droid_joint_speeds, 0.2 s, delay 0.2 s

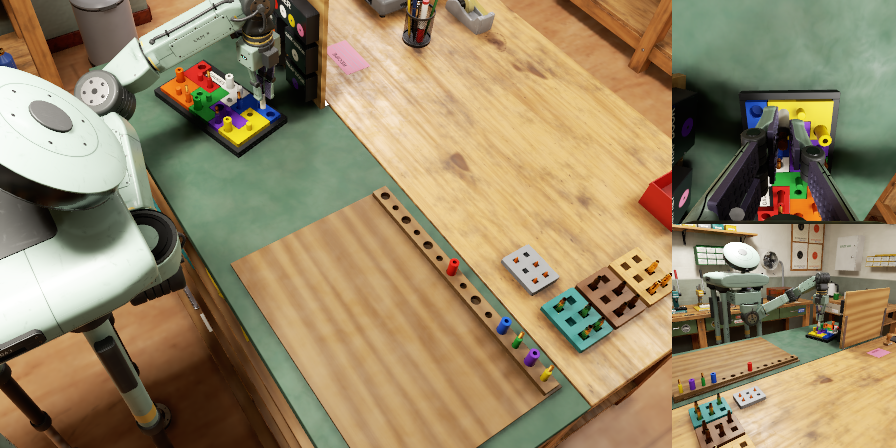R joints -83 111 69 86 -112 -111 64, 629 294 1051, 0 -1 -100, -97 -26 0, 10. Torso joints 593. Base. Camera 130 -726 2079, 35 48 -81, 84 -54 4

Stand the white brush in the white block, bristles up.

[-0.09, -0.12, 0.14, -0.38, 0.26, 0.04, 0.57, 0.95, -0.003, 0.000, 0.000, 0.00]
